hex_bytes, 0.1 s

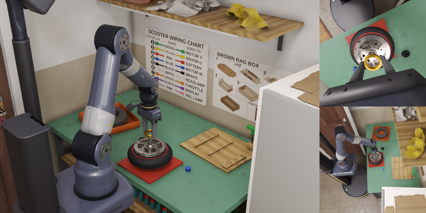R -51 893 1510, 0 100 1, -63 0 78, 49. Base. Camera 1060, 0 45 89, 100 1 0

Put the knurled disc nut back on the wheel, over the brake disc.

80F8018737E57F37C8A49800800800
